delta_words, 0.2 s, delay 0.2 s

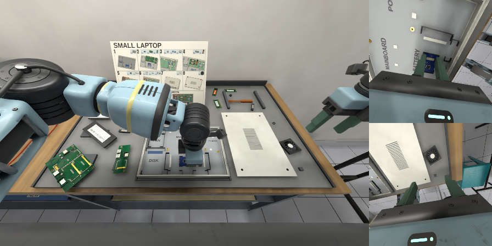R 404 291 226, 1 100 0, 100 -1 -3, 70. L 27 443 199, 0 100 -1, 1 -1 -100, 23. Base. Head 0 50. Camera 474, 0 77 64, 100 0 0

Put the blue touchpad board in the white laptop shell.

R right 0 L left 2 up 26 away 1 ccw 1 open 1 B500500500
